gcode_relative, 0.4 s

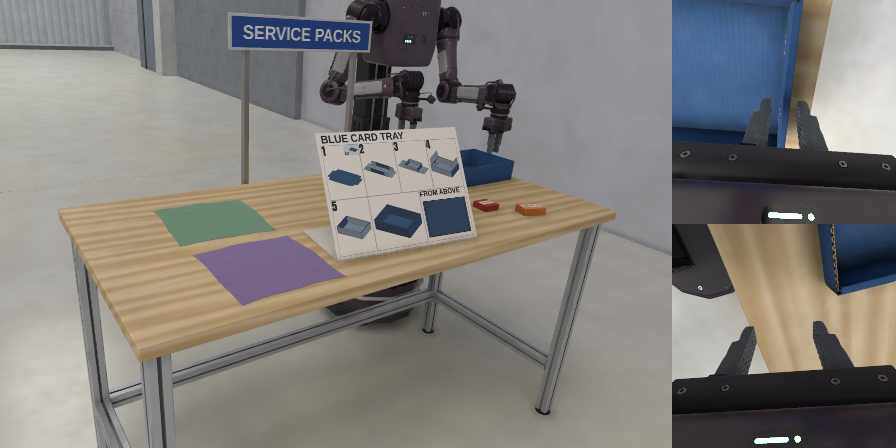R 361 -203 116, 0 0 -100, 99 -17 0, 60. L 528 91 91, 0 0 -100, 0 100 0, 26. Base. Camera 1780 -1538 533, -75 55 -37, 57 82 7

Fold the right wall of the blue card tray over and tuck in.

T2 G91 G1 X-0.1 Y0.0 Z0.0 A0.0 B0.0 C0.0 S0.0
